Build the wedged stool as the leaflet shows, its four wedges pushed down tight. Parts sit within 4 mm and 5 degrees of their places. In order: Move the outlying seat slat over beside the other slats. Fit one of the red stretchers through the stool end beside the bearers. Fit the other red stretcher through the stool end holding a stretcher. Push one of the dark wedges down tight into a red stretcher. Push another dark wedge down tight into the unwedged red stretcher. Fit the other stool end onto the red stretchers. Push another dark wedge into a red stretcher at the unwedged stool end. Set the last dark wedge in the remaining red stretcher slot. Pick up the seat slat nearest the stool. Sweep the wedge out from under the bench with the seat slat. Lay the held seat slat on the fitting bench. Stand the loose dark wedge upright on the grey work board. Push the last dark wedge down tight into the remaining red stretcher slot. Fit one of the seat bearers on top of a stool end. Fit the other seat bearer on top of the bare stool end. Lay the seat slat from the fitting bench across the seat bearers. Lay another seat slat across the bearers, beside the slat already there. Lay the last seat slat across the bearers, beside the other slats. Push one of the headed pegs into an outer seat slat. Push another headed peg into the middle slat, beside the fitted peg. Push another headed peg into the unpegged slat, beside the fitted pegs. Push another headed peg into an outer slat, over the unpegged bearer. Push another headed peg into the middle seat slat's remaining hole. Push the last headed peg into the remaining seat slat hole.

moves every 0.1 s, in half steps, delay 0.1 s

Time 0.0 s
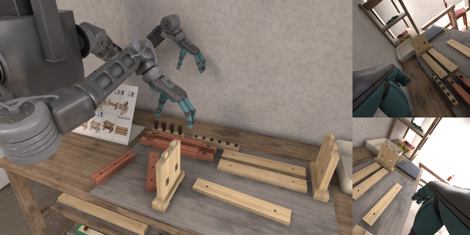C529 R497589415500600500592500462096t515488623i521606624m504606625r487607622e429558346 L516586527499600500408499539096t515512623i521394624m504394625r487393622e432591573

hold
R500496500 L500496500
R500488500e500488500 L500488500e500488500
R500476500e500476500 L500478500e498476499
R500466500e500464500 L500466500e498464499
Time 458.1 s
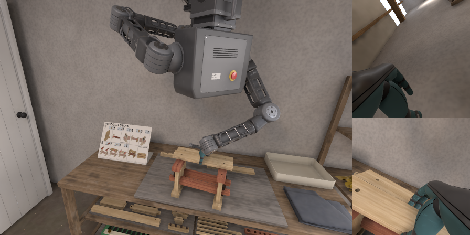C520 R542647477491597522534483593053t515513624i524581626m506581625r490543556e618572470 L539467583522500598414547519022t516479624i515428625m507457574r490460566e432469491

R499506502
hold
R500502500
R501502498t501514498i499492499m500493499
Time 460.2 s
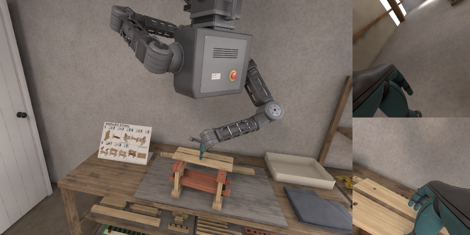C520 R542638477491597521534483592061t515509624i524585626m506584625r490540566e621570469 L539467583522500598414547519022t516479624i515428625m507457574r490460566e432469491

hold
R517500515499498502500t500496500i500505500m500505500
R537500535
R560500555497496501500e562486552
R569500563495496501500e574480564
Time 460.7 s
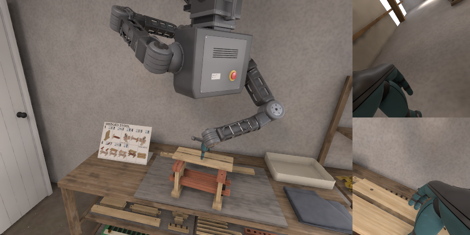C520 R547638482490597521533484593068t515506625i524589626m506588625r490540566e629568474 L539467583522500598414547519022t516479624i515428625m507457574r490460566e432469491

R579500574495496501500e580470572
R584502574495496501500e580460577
R582510576495494501500e571456583
R581520575495494501500
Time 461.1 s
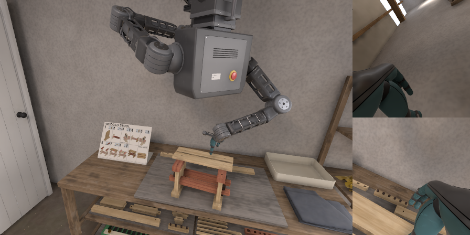C520 R563639497488598516530488595069t514505625i524589626m506589625r490540566e645561491 L539467583522500598414547519022t516479624i515428625m507457574r490460566e432469491

R577532573495494501500
R574544571495496501500
R570556566495496501500
R567566559
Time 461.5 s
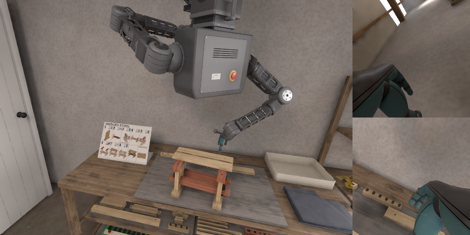C520 R579647511486598511526493596069t514505625i524589626m506589625r490540566e653553506 L539467583522500598414547519022t516479624i515428625m507457574r490460566e432469491

R562574556497498501500
R558580554496496500500e498500538
R557580553496496500500e494506534
R557580553496496500500
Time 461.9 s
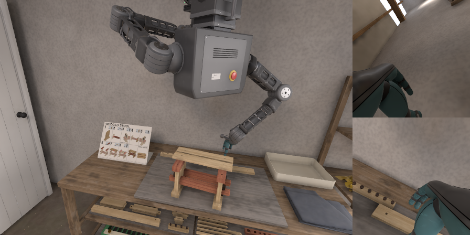C520 R593665524485599508523496597069t514505625i524590626m506589625r490540566e653552514 L539467583522500598414547519022t516479624i515428625m507457574r490460566e432469491

R556582550
R556580550496498500500
R549574546496498500500
R545564541497498501500
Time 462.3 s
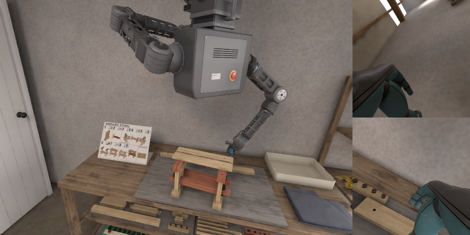C520 R604682534485599505521499598069t514505625i524590626m506589625r490540566e650556516 L539467583522500598414547519022t516479624i515428625m507457574r490460566e432469491

R535550531497498501500
R525536520
R512518512
hold
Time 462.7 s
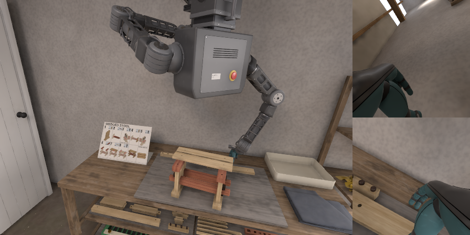C520 R610690539484599503520500598069t514505625i524590626m506589625r490540566e647560516 L539467583522500598414547519022t516479624i515428625m507457574r490460566e432469491

R500500500
hold
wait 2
R500518500
R498536499
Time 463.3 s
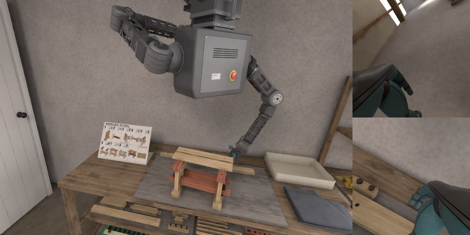C520 R610691540485599504521500598069t514505625i524590626m506589625r490540566e646561516 L539467583522500598414547519022t516479624i515428625m507457574r490460566e432469491

R497544498499500502500
R500540500
R502534501
R500530500e477524500
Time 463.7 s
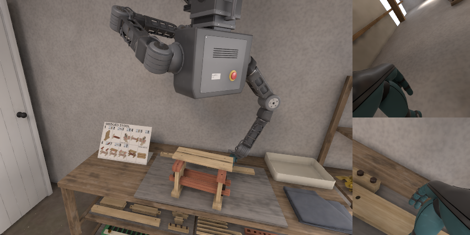C520 R609699539484599503520500598069t514505625i524590626m506589625r490540566e641567513 L539467583522500598414547519022t516479624i515428625m507457574r490460566e432469491

R500528500
R500526500
R499518497
R500508500
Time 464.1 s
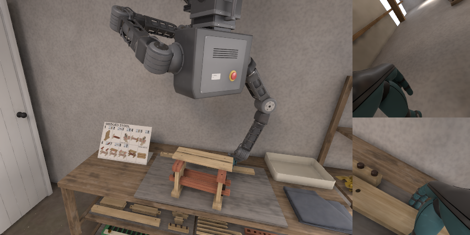C520 R609705539484599503521500598069t514505625i524590626m506589625r490540566e636571513 L539467583522500598414547519022t516479624i515428625m507457574r490460566e432469490

hold
Rt501505500i500496500m500495500
hold
Ri500496500m500495500
Rt500504500i500496500m500495500
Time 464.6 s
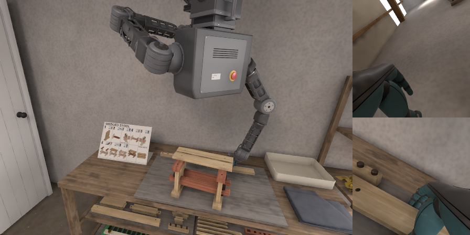C520 R609705539484599503520500598062t515509625i524586626m506585625r490540566e636571513 L539467583522500598414547519022t516479624i515428625m507457574r490460566e432469491

Rt500504500i500496500m500495500
Rt500504500i500496500m500495500
Rt500499500i500495500m500495500
Rt500499500i500500499m499500500
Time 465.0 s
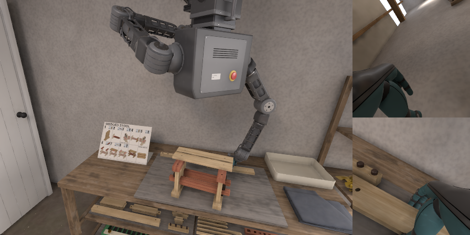C520 R609705540484599503520500598056t515510625i524581626m507581625r490540566e636571513 L539467583522500598414547519022t516479624i515428625m507457574r490460566e432469491

Rt500507500i500498500m500497500r500500499
Rt501516498i499496499m500495499r500500497
Rt501521497i499492499m500491498
Rt501518497i499491499r500500497
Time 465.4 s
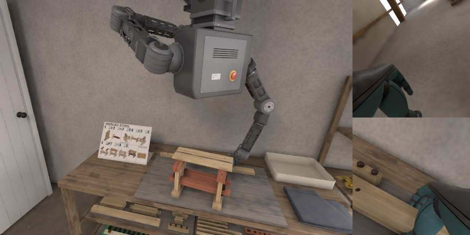C520 R609705539484599503520500598053t515514624i524582625m507582625r490540563e636571513 L539467583522500598414547519022t516479624i515428625m507457574r490460566e432469491

Rt501518497i499489499m499488498r500500497
hold
Rr500500497
Rt501519497m500489498r500501497
hold
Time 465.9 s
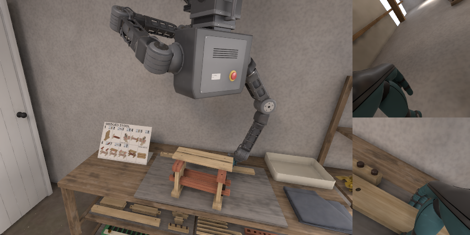C520 R609705539484599503520500598053t515513624i523581625m506581625r490540560e636571513 L539467583522500598414547519022t516479624i515428625m507457574r490460566e432469491

R500498500r500501497
hold
R500496500
R500494500m500490498r500501499
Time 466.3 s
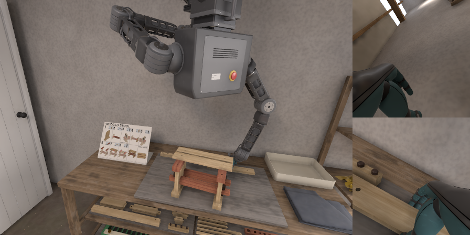C520 R609705539484599503520500598053t515513624i523581625m506581625r490541557e637571513 L539467583522500598414547519022t516479624i515428625m507457574r490460566e432469491

R500494500
R502494501
R501486503
R500474500
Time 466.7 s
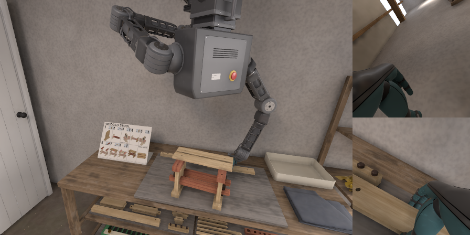C520 R609703539484599503520500598053t515513624i523581625m506581625r490542556e638570513 L539467583522500598414547519022t516479624i515428625m507457574r490460566e432469491

R500462500
R500458500
R499460502
R500466500
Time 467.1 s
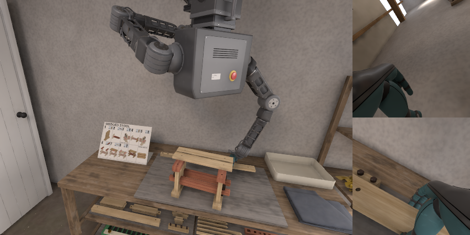C520 R609696539484599503521500598053t515513624i523581625m506581625r490542556e644564515 L539467583522500598414547519022t516479624i515428625m507457574r490460566e432469491

R500478500
hold
hold
hold
